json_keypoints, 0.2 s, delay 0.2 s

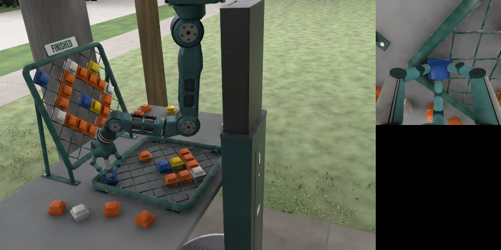R 398 153 51, 0 0 -100, -98 -21 0, 40, tips 0 -28 151, 26 15 152, -23 13 151. Base. Camera -402 1082 803, 38 -82 -43, -92 -39 -7
{"arm": {"points": [397.5, 153.0, 171.3, 426.7, 159.7, 51.3, 368.3, 146.8, 51.3], "thumb": [0.0, -28.1, 151.0], "index": [26.2, 15.1, 151.5], "middle": [-22.9, 13.2, 151.0]}, "base": [0.0, 0.0, 0.000]}

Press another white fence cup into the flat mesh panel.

{"arm": {"points": [393.3, 201.0, 202.3, 433.3, 207.1, 82.3, 353.7, 193.8, 82.3], "thumb": [0.0, -38.0, 151.9], "index": [33.2, 19.1, 152.2], "middle": [-32.8, 18.9, 151.8]}}
